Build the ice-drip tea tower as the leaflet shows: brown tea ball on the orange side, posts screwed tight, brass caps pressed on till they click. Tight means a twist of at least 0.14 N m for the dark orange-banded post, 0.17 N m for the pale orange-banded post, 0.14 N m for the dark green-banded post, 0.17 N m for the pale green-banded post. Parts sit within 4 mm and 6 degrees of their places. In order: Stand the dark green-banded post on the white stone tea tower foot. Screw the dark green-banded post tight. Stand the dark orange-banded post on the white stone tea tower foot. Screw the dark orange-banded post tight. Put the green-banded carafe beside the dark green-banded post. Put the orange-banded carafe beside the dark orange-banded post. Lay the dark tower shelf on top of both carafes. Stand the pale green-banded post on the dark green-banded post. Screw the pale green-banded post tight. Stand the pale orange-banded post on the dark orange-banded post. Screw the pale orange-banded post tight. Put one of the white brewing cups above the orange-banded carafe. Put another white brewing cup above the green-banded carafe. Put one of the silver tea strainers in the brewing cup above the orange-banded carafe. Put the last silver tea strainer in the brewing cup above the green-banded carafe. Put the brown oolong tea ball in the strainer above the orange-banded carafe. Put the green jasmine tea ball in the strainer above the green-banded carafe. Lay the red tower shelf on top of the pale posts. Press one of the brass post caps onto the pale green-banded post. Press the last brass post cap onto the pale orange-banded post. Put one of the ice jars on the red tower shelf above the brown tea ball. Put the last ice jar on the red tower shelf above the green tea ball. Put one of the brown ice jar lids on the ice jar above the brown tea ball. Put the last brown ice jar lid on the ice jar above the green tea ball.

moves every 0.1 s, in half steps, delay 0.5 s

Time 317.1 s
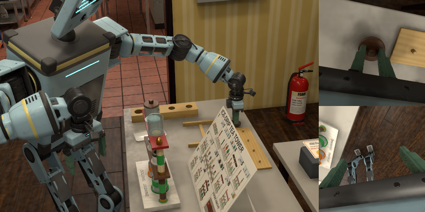C529 R434688502500600500432500427110e361643480 L578759671500600500505500400017e513667694

L499456498
L493430490e496454530
L483414478
L467408457500502500500
L454412438
L446418426499502502500
L443426420499504502500
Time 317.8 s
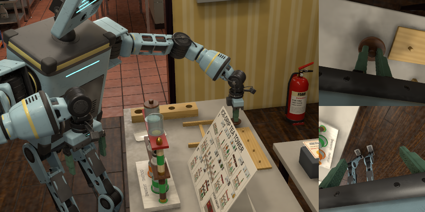C529 R434688502500600500432500427110e361643480 L578753670501600500505500400016e512662698

L442430419
L442432417501504502500
L439434413e511478480
L439436413501504502500e515476471
L439438413e517478464
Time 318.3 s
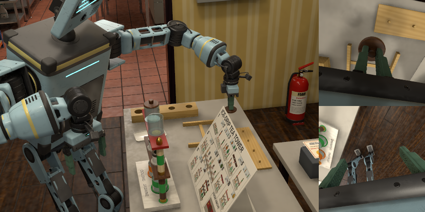C529 R434688502500600500432500427110e361643480 L566728655501600500503500400016e509652706

L437440414499504502500e518478460
L437442414498504501500e519478455
L439440413500504500500e520476445
L439442413501504502500e520474436
L436444412498504501500e518472429
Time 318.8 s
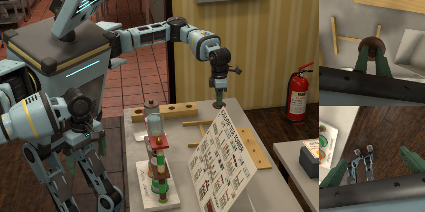C529 R434688502500600500432500427110e361643480 L549709633501600500500500400016e513646700

L434446412500504500500e515470425
L436444412500504500500e510468418
L436446410499504502500e505468413
L436448410499504502500e499464413
L436448410500504500500
